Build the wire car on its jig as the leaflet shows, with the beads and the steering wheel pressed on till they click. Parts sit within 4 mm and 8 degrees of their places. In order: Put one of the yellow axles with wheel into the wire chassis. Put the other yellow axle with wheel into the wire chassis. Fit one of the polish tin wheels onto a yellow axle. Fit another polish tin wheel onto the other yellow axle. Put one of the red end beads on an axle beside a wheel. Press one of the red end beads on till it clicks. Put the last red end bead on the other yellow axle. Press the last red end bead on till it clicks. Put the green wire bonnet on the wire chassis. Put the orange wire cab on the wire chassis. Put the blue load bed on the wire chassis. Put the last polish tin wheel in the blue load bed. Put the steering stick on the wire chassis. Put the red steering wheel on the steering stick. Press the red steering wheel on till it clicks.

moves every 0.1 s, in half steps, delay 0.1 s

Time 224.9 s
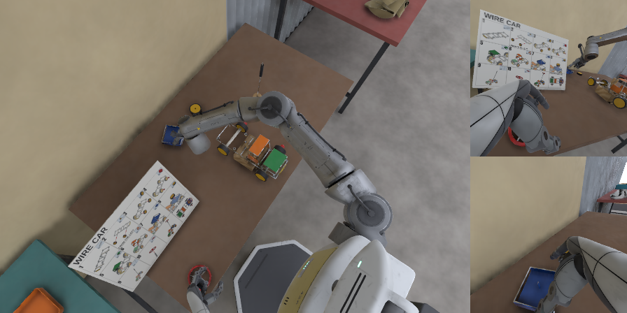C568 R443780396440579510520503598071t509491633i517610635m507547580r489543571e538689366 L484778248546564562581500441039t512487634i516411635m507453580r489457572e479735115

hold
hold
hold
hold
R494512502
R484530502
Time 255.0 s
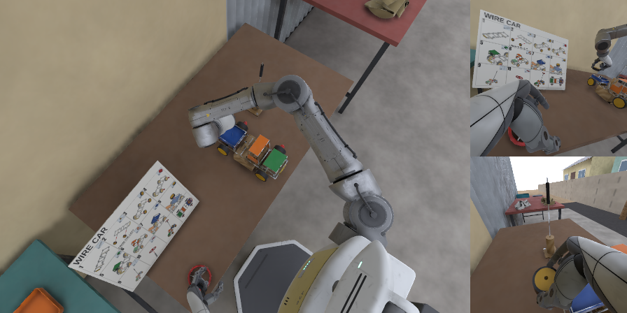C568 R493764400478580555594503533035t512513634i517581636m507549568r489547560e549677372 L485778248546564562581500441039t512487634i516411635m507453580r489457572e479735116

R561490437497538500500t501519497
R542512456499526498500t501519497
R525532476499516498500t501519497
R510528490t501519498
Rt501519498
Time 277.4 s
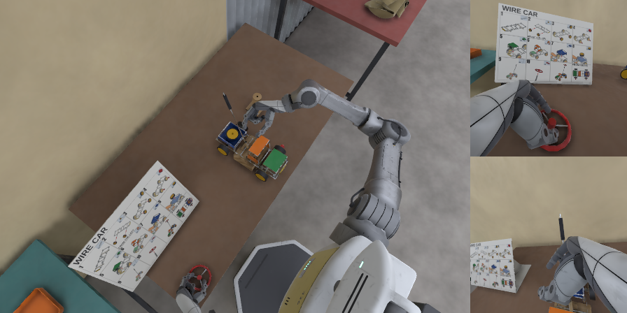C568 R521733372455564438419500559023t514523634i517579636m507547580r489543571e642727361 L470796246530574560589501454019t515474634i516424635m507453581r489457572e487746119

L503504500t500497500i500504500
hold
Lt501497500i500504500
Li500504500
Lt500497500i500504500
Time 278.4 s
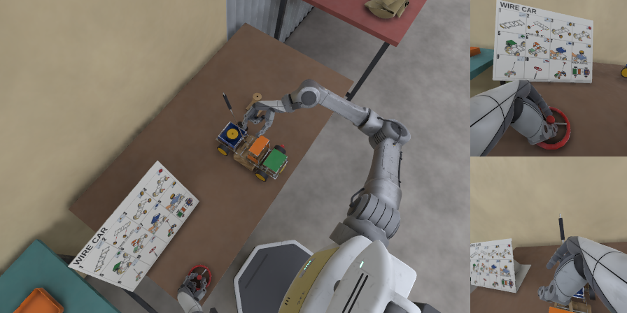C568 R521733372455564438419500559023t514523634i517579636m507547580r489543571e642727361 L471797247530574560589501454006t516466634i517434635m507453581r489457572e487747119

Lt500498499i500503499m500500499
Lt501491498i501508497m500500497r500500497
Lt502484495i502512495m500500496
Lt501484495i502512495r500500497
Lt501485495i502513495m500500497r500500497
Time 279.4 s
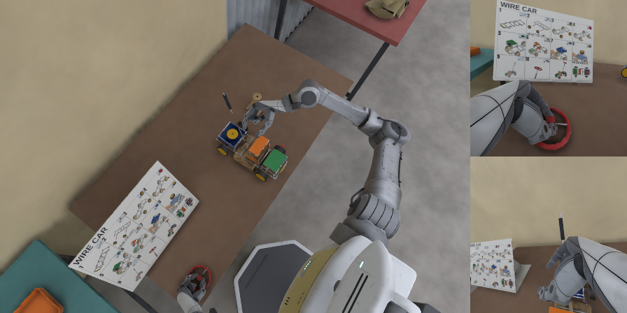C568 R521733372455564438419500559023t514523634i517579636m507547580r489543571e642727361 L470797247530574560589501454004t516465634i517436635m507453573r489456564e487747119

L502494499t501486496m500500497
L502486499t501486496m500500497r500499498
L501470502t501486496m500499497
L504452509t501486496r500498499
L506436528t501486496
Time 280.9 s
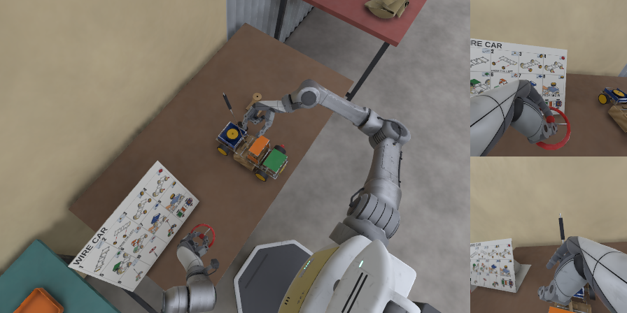C568 R521733372455564438419500559023t514523634i517579636m507547580r489543571e642727361 L476757283535575557588494453004t516465634i517436635m507451568r489453560e460760168

L514440596494502492500t501486495e468476651
L514440596494502492500t501486495e475466644
L514438596497502492500t501486496i502514495e483460635
L513440595497502492500t501487496e492456626
L512440596495502494500t501487496e498450621
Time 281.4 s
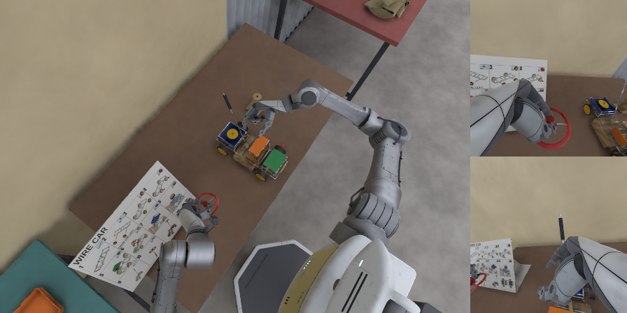C568 R521733372455564438419500559023t514523634i517579636m507547580r489543571e642727361 L480740311542575552586485452004t516464634i517436635m507451568r489453560e452751213

L513440595495502494500t501486496e488430608
L513440595497502492500t501486496e484418596
L512438596497502492500t501486496e498424594
L511438594497502492500t501486496e509426593
L513440595497502492500t501486496e502406583
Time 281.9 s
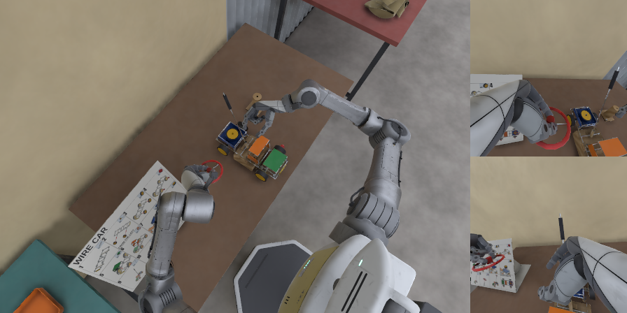C568 R521733372455564438419500559023t514523634i517579636m507547580r489543571e642727361 L483725336548574547584476451004t516464634i517436635m507451568r489453560e451732239

L513440595497500492500t501486495e495390571
L511440594497500492500t501486495e503386568
L511440594497500492500t501486495e511380564
L510440597497500492500t501487496e526388565
L510442597498500494500t501487496
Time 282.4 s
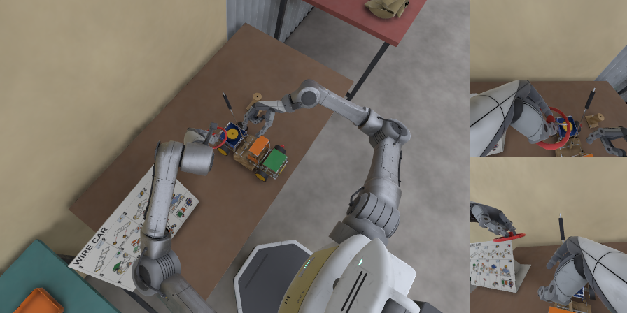C568 R521733372455564438419500559023t514523634i517579636m507547580r489543571e642727361 L487711362554573542581468451004t516464634i517436635m507451568r489453560e453703257

L511450602500500493500t501487496
L510462604501500494500t501486496
L511474602502500496500t501486496
L512486593502500499500t501486496
L511496582502498499500t501486496e606424556
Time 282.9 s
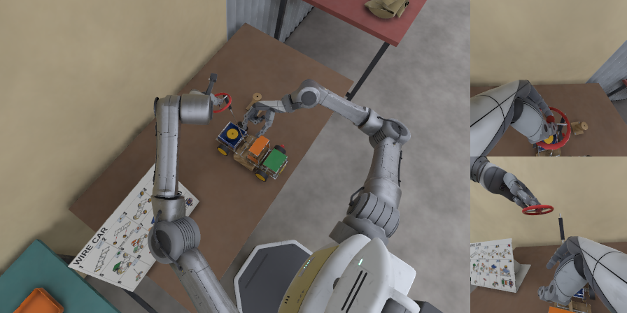C568 R521733372455564438419500559023t514523634i517579636m507547580r489543571e642727361 L490701388559571538578462450004t516464634i517436635m507451568r489453560e474683275

L512514553t501486496e579450536
L510528523t501486496e536494515
L504526502t501486495e506510505
L499512496t501486495e504506505
Lt501486495
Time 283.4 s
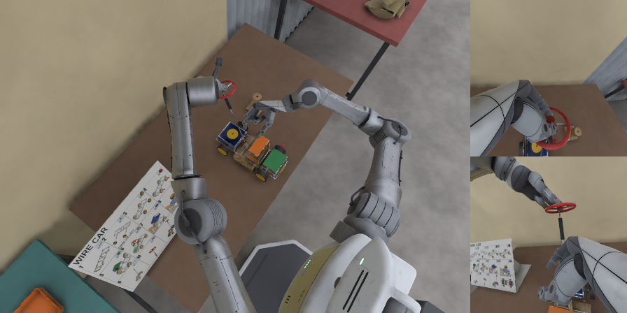C568 R521733372455564438419500559023t514523634i517579636m507547580r489543571e642727361 L493705399559571539578462451004t516464634i517436635m507451568r489453560e483678280

Lt501487496
Lt501487496
Lt501487496
L498498491t501487496
Lt501487496
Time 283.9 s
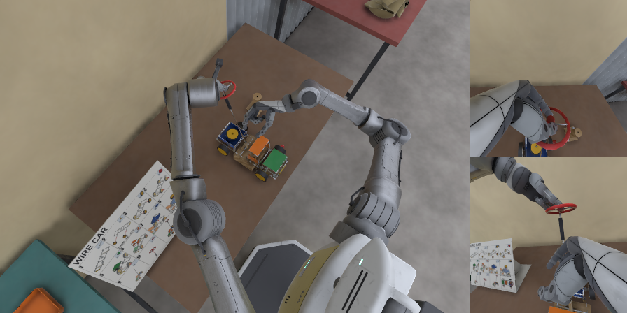C568 R521733372455564438419500559023t514523634i517579636m507547580r489543571e642727361 L493705399559571539578462451004t516464634i517436635m507451568r489453560e482679279

Lt501487496
Lt501487496
Lt501487496
Lt501487496
L500498493501500502500t501487496
L500498490502500503500t501487496
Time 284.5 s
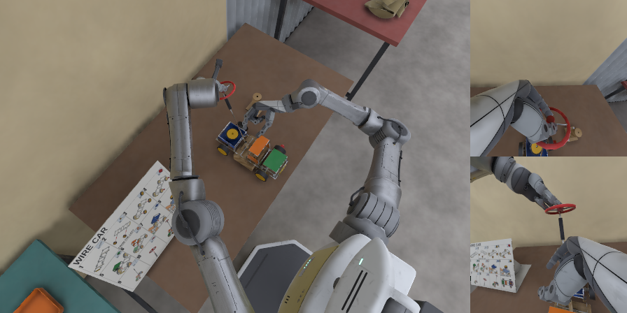C568 R521733372455564438419500559023t514523634i517579636m507547580r489543571e642727361 L493705398558571539579463451004t516464634i517436635m507451568r489453560e481679279

L500502490504500505500t501487496
L503508490t501487496e494502499
L506510491t501487496e497498500
L504508492t501487496e501498502
L504506492t501487496e502498503
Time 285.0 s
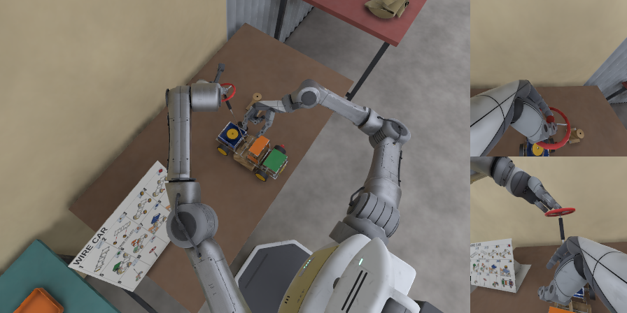C568 R521733372455564438419500559023t514523634i517579636m507547580r489543571e642727361 L493707397557572540580465450004t516464634i517436635m507451568r489453560e478680278

L504506492t501487496
Lt501487496
L501500494t501487496
Lt501487496
Lt501487496
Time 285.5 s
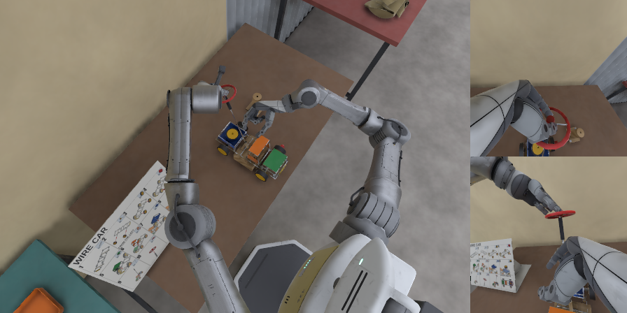C568 R521733372455564438419500559023t514523634i517579636m507547580r489543571e642727361 L494709397557572540579465450004t516464634i517436635m507451568r489453560e477680277

Lt501487496
Lt501487496
Lt500492497i501509497
Lt500499500i500502500
Lt500501500i500499500
hold
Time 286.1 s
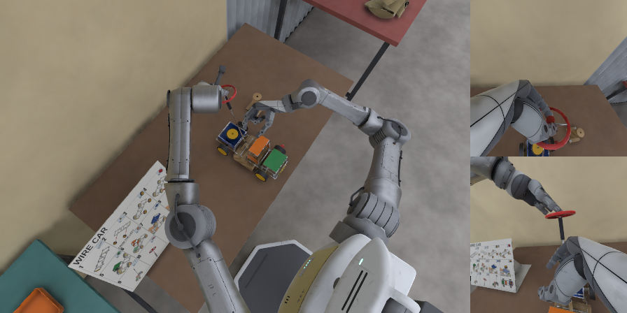C568 R521733372455564438419500559023t514523634i517579636m507547580r489543571e642727361 L494709397557572540579465450006t516465634i517435636m507451568r489453560e477680277

Li500499500
Lt500501500i500499500
Lt499504500i499496500
Lt499508500i500491499m500500502r500502504
Lt498510500i499489500m500501508r500501505
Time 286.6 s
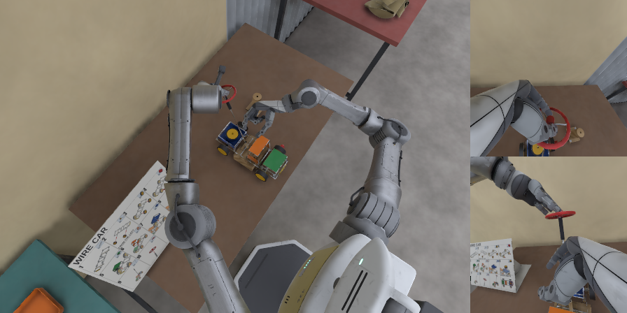C568 R521733372455564438419500559023t514523634i517579636m507547580r489543571e642727361 L494709397557572540579465450011t515468634i516431636m507451568r489453560e477680277

Li500492500m500501505r500501506
Lm500500507r500501506
Lm500500506
Lr500502504
Lr500501502
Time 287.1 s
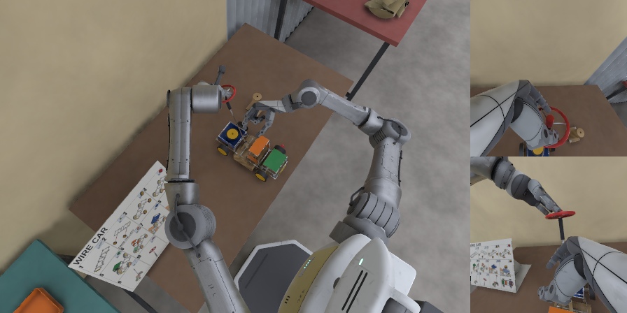C568 R521733372455564438419500559023t514523634i517579636m507547580r489543571e642727361 L494709397557572540579465450024t514477634i516421635m507453578r489456570e477680277

Lm500500501
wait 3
L501492494
L502476496
L508464491e510470503
L521462482e498472494
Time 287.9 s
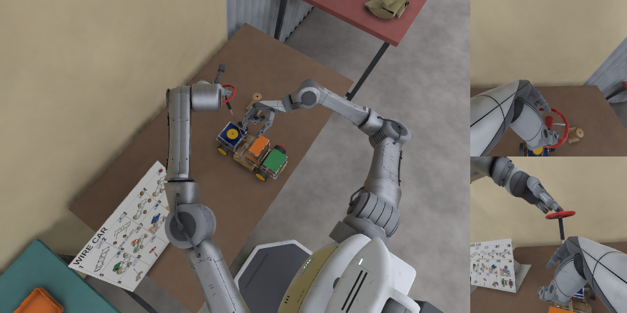C568 R521733372455564438419500559023t514523634i517579636m507547580r489543571e642727361 L494706397557572540579465450024t514477634i516421635m507453580r489457571e478679277

L526472475e491482494
L518486481
L507498490
L502506493
L504506495
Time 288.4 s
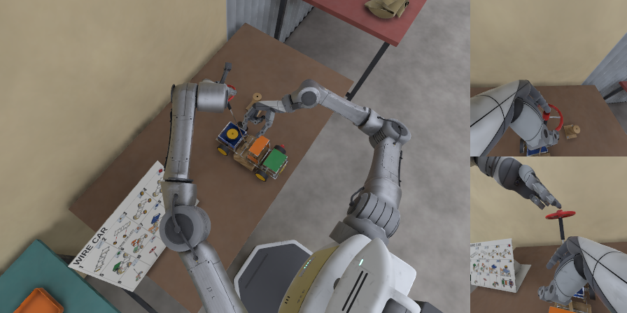C568 R521733372455564438419500559023t514523634i517579636m507547580r489543571e642727361 L498702394557572541580465450024t514477634i516421635m507453580r489457571e475675275

L505506494
L507510492
L508516491
L507520492499500498500i498499500
hold
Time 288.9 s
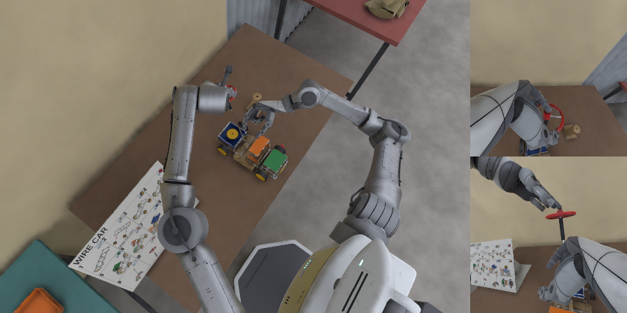C568 R521733372455564438419500559023t514523634i517579636m507547580r489543571e642727361 L498703393556571542580466450023t514477634i519423635m507453580r489457571e473676275

L508518494i497498501
L509516496
Li496497501
hold
Li495496501
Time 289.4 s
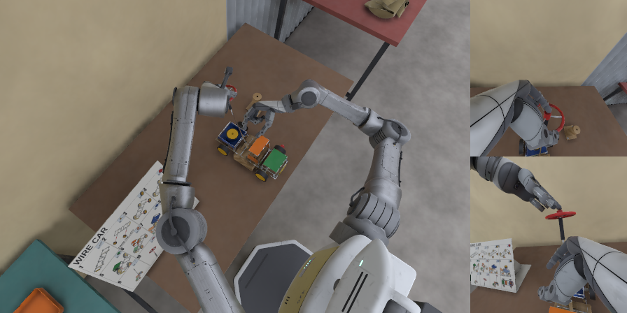C568 R521733372455564438419500559023t514523634i517579636m507547580r489543571e642727361 L498704393556571542580467450024t514477634i519423635m507453580r489457571e473676274

hold
Li495497500
Li494498500
Li494499500
hold
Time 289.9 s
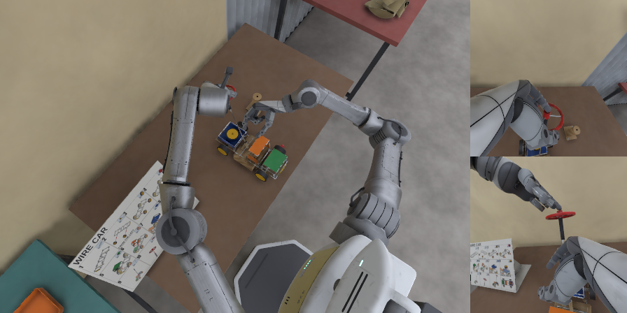C568 R521733372455564438419500559023t514523634i517579636m507547580r489543571e642727361 L498703393556571543580467450025t514477634i517420636m507453580r489457571e473676274

Li495500500
L509518496i495500500
L508512497
L504504499
L500494500
L494482499
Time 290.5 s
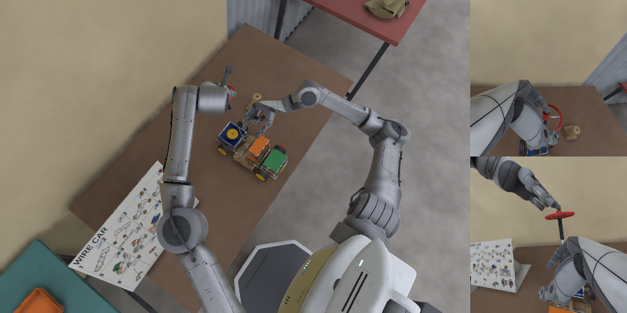C568 R521733372455564438419500559023t514523634i517579636m507547580r489543571e642727361 L498703394556572541580466450025t514477634i515420636m507453580r489457571e474676275

L485464496
L480450493i500501499
L482462493i501502499
L492482493
L499496496i501500500
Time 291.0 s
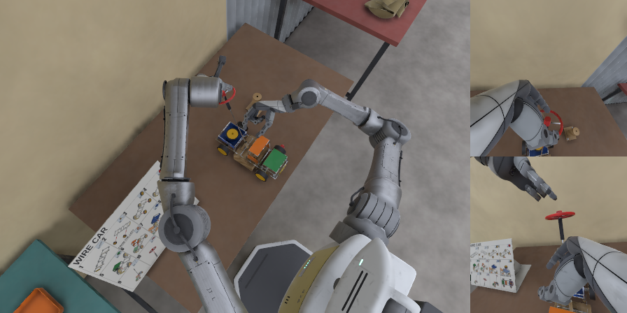C568 R521733372455564438419500559023t514523634i517579636m507547580r489543571e642727361 L494695393557571540579465450024t514477634i516422635m507453580r489457571e475671275

hold
hold
Li500499501m499500501
Lt499507502i501491502m499500509r500501504
Lt497518502i502482502m498489534r499501522
Lt496527500i505474499m498458550r498475551
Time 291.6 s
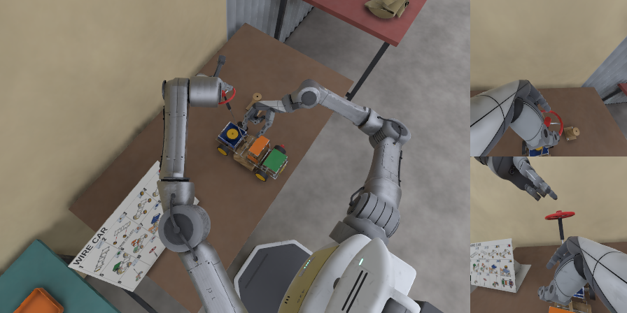C568 R521733372455564438419500559023t514523634i517579636m507547580r489543571e642727361 L494695393557571541579465450038t512486636i517411638m506452595r489459579e475671275

Lt496524497i505479498m500445540r498446554
Li506486497m502454517r500435532
Lm502473503r501462509
Lm501487501r501481498
Lt500501500m500494500r501491498
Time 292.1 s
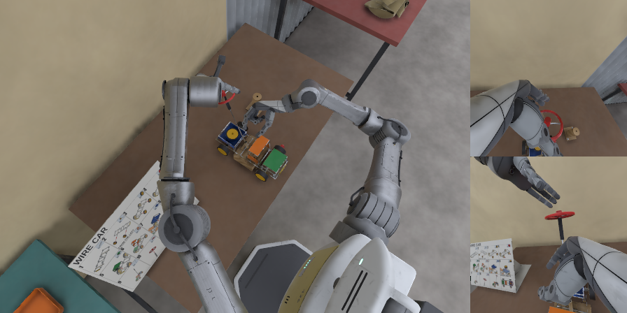C568 R521733372455564438419500559023t514523634i517579636m507547580r489543571e642727361 L494695394557571540579465450103t509509633i524392636m507389636r488393633e475671275

L488500491t501496501i501499500m500507500r500499498
L462506479499500498500t501492501i501502499m500511500r500506499
L432514466496502498500t502489501i500505499m500511500r500510500
L412518459t502490500i500508499m500510500r500510500
L401520454498502497500t502491500i500509500m500510500r500510500
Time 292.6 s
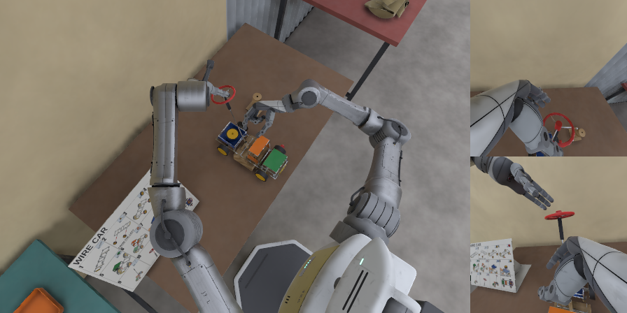C568 R521733372455564438419500559023t514523634i517579636m507547580r489543571e642727361 L485697389558572539579463450085t510500634i525397636m507400635r489397631e470673272

L400520452496502498500t502491500i500510500m500510500r500510500
L400520452495504496500t502490500i500510500m500510500r500510500
L401522451t502490500i500510500m500511500r500511500
L402524448496502498500t502491500i500510500m500505500r500511500
L405524443496502498500t501491500i500510500m500505500r500505500
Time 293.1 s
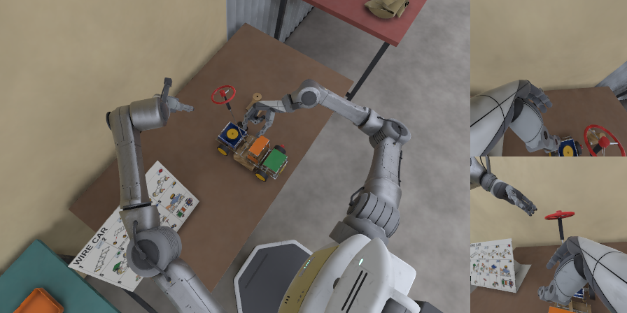C568 R521733372455564438419500559023t514523634i517579636m507547580r489543571e642727361 L457704377560571535577460450051t513483634i525415636m506417636r489416631e455679261

L412528436495502496500t500498500i500505500m500504500r500504500
L421534427495502496500t500497500i500503500
L430538420495502496500t500498499i500503499r500502500
Re494504502 L438540414495502496500t500499500i500501500e453544437
L447542409496504498500t500499500
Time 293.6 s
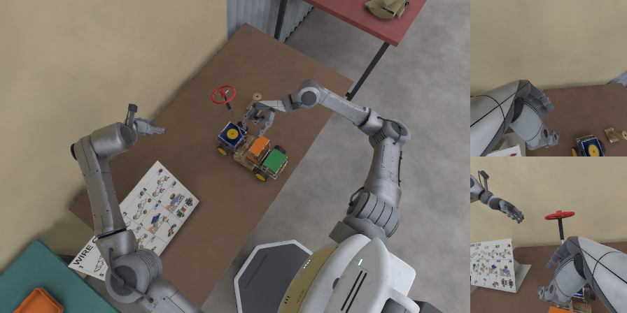C568 R521733372455564438419500559023t514523634i517579636m507547580r489543571e642727361 L437713358563571531575455451040t514478634i525422635m506421636r489420631e442687246

L451544407496504498500
L452544406495504496500
L452544406495502496500
L455540413495502496500
L461534424496502495500
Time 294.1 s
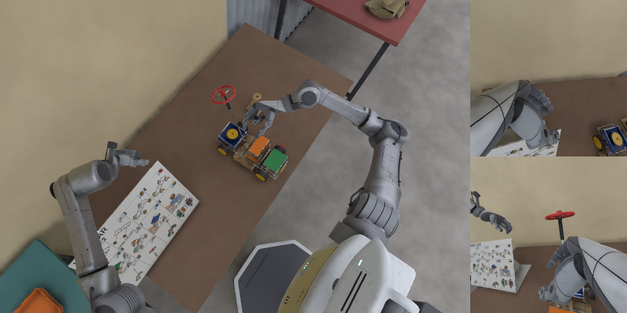C568 R521733372455564438419500559023t514523634i517579636m507547580r489543571e642727361 L426724337565571528573453451040t514477634i525421636m506421636r489420631e434696230

L472524446498504497500
L488512471
L498502491
hold
hold
